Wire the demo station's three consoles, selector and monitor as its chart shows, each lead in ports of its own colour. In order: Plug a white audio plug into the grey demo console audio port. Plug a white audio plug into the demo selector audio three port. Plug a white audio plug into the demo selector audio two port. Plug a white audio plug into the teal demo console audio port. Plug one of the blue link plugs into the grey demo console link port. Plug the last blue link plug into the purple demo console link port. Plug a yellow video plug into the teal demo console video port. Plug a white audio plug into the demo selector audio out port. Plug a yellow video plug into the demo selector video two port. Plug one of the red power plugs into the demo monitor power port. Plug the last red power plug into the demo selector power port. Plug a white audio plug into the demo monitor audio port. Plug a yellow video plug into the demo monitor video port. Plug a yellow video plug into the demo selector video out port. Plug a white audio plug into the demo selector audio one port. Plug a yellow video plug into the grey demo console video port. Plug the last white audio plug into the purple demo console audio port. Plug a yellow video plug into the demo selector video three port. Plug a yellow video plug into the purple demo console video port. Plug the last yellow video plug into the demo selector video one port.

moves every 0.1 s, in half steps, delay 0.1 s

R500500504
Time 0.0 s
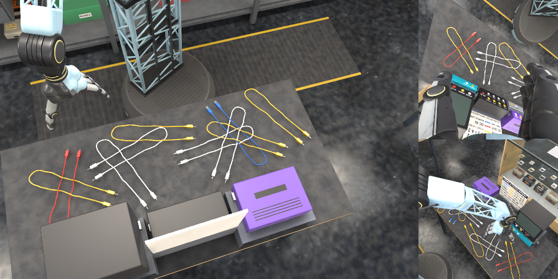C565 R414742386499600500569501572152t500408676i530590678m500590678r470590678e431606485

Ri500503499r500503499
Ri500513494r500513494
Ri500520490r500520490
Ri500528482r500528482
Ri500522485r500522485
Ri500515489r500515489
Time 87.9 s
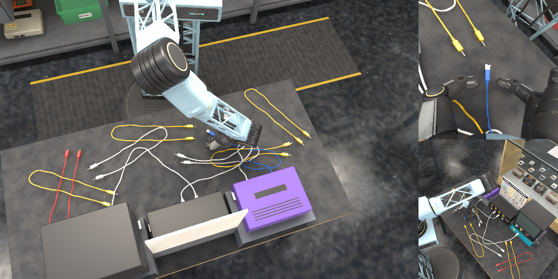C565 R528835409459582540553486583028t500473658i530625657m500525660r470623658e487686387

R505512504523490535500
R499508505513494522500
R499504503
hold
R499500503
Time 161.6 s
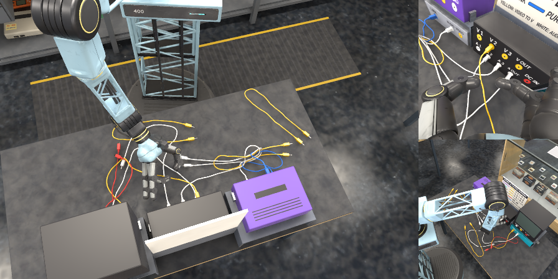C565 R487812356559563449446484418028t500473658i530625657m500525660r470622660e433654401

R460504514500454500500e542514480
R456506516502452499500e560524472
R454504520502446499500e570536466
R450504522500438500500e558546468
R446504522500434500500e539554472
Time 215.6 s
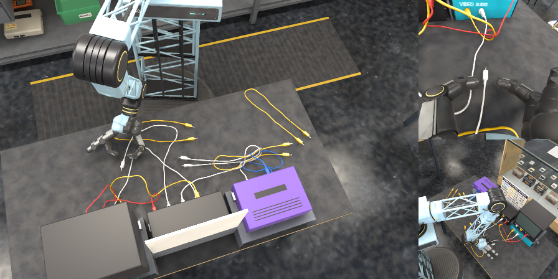C565 R436832380481562424402485513028t500473658i530625657m500525660r470625656e448683389

R497532474m500495500
R498524492t500504500m500495500
R499518503t500503500m500495500
R500514504t500503500m500495500
R499508503t500503500m500495500
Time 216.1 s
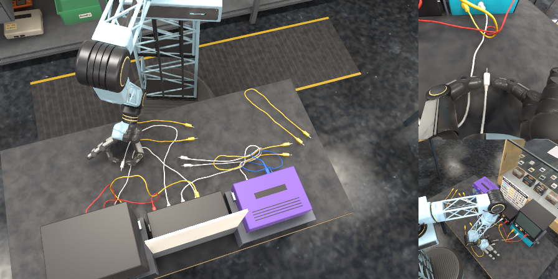C565 R435839375480562424402486514016t500479658i530625657m500518660r470625656e448688388

Rt500503500m500495499
R498506504501500502500t500504500m500495500
Rm500499500
Rt500507496i500497502m500487493r500496503
Rt500516491i500494505m500475483r500493506
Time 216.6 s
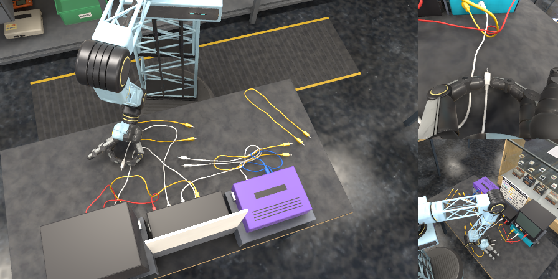C565 R435839375480562424402486514010t500481658i530625657m500514661r470625656e448688388

Rt500522486i500493506m500467474r500493506
Ri500492506m500468475r500492506
R498498501i500492506r500492506
R498488501i500492506m500468476r500492506
R498476501i500492505r500492506
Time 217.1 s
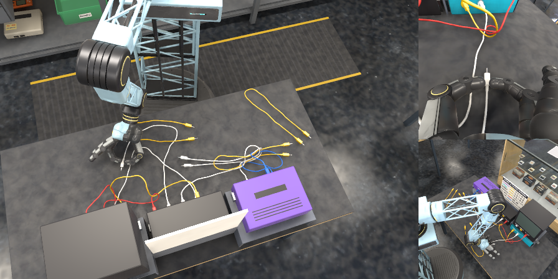C565 R435838375480563425402485514006t500482657i530614666m500512659r470618662e449687388

R499468503t500520487i500492505m500469477r500492505
R499462503t500517490i500492505m500473482r500492505
R501464502t500514492i500492505m500477486r500492505
R501478502t500511494i500492505m500482490r500492505e513476502
Rt500510494i500493504m500483490r500492505e509492499
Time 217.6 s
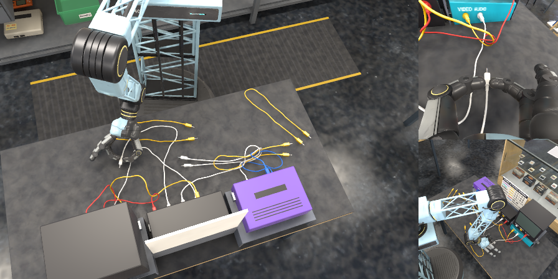C565 R435830375480562425402485514006t500482658i530602673m500512660r470607670e448679389

Ri500496502r500492504
Ri500499500r500491504
hold
R500498500
R500488493t500510495i500499500
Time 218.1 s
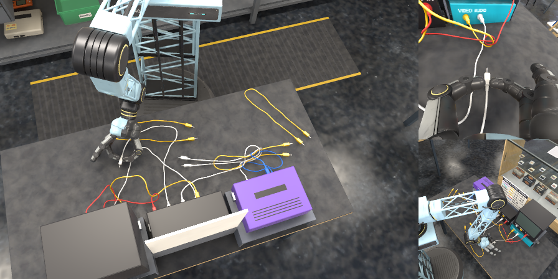C565 R435829375480562424402485514006t500482658i530597676m500512660r470595676e449678389

R502476483500498500500
R506468462500494500500i500498501
R508466442500488500500
R509462421501480502500e515438514
R509456404501474502500t500512494i500499500m500481489e513434518
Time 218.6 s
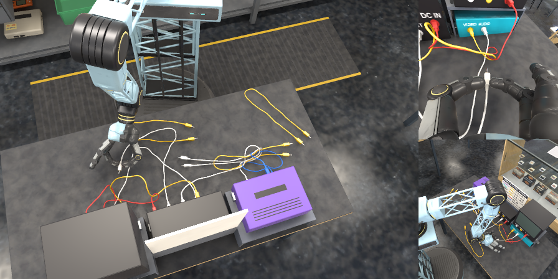C565 R436822365485562423401485508006t500482658i530595676m500512660r470594676e450668391

R513450395500470500500t500514492m500478486e503436521
R511450396503468501500t500516491m500475483e495440524
R511458403503470501500t500518489m500472480e491456519
R511466412500474500500t500520487m500469477e489474513
R513482427500482500500t500521486m500467474
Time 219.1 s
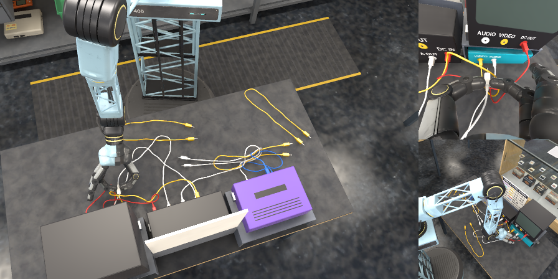C565 R440810337504563423403484481006t500483658i530594676m500512660r470594676e451652397

R513494444500488500500
R513500458
R509504472500498500500
R505504485t500520487i500499500m500468476
Rt500517490i500496502m500473481r500496502
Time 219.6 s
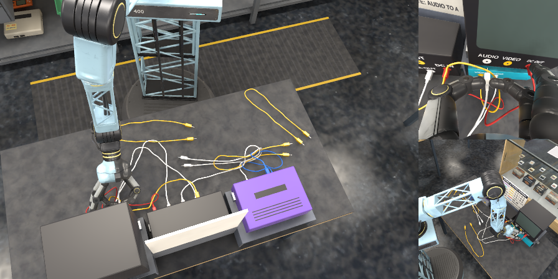C565 R443809324510563423405484473006t500483658i530594676m500512660r470594676e450651397

R501500502t500514492i500492503m500477485r500494503
Rt500511494i500494502m500482489r500494503
Rt500510494i500499500m500483490r500499501
Ri500504499r500503499
hold
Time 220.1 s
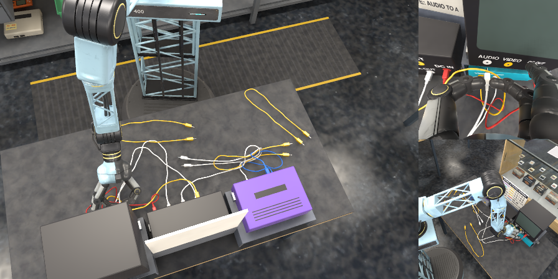C565 R443809324510563423405484474006t500482658i530588678m500512660r470589679e450652397

Ri500504499r500503498
Ri500507497r500507497
Ri500520489r500519490
Ri500520488r500521488
Ri500520487r500520487
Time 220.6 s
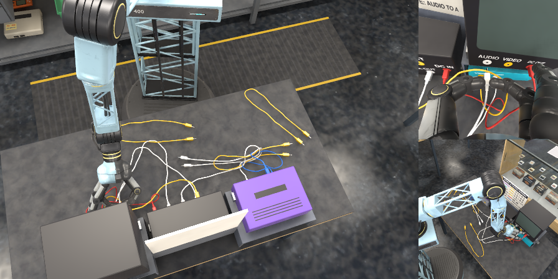C565 R443809324510563423405484474006t500482658i530604672m500512660r470603672e450652397

Ri500517487r500518487
Ri500513490r500513490
Ri500508493r500509493
hold
hold
